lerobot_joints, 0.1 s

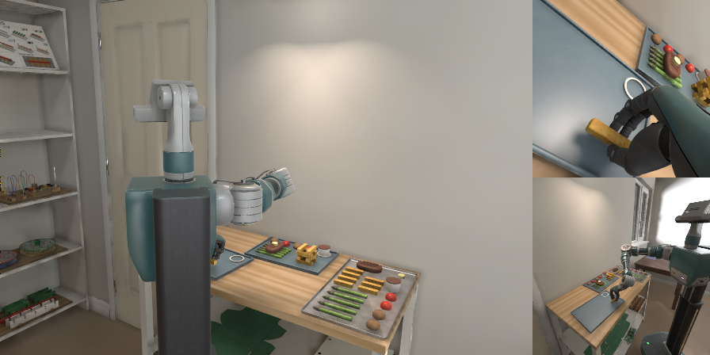R joints 87 35 -114 113 51 -93 137, 494 -126 51, 0 1 -100, 63 -78 -1, 12, tips 15 31 124, 24 59 125, 6 59 126, -10 42 57, -22 41 52. Torso joints 747. Base. Camera -922 28 691, 94 -24 -22, -24 -97 3
{"j1.pos": 87.2, "j2.pos": 34.7, "j3.pos": -114.0, "j4.pos": 112.7, "j5.pos": 50.8, "j6.pos": -93.3, "j7.pos": 136.7, "grip.pos": 13, "thumb_x.pos": 14.7, "thumb_y.pos": 31.5, "thumb_z.pos": 124.4, "index_x.pos": 24.1, "index_y.pos": 59.1, "index_z.pos": 125.3, "middle_x.pos": 5.9, "middle_y.pos": 58.8, "middle_z.pos": 125.5, "ring_x.pos": -10.4, "ring_y.pos": 42.0, "ring_z.pos": 57.3, "little_x.pos": -21.8, "little_y.pos": 40.9, "little_z.pos": 52.3, "t1.pos": 746.5, "forward.pos": 0.0, "left.pos": 0.0, "turn_left.pos": 0.0}

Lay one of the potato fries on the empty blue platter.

{"j1.pos": 86.6, "j2.pos": 34.5, "j3.pos": -114.1, "j4.pos": 112.3, "j5.pos": 50.1, "j6.pos": -92.8, "j7.pos": 136.8, "grip.pos": 0, "thumb_x.pos": 15.7, "thumb_y.pos": 37.6, "thumb_z.pos": 122.4, "index_x.pos": 23.2, "index_y.pos": 56.8, "index_z.pos": 124.7, "middle_x.pos": 6.2, "middle_y.pos": 56.1, "middle_z.pos": 124.5, "ring_x.pos": -10.6, "ring_y.pos": 42.2, "ring_z.pos": 57.0, "little_x.pos": -21.2, "little_y.pos": 40.1, "little_z.pos": 53.1, "t1.pos": 746.6, "forward.pos": 0.0, "left.pos": 0.0, "turn_left.pos": 0.0}
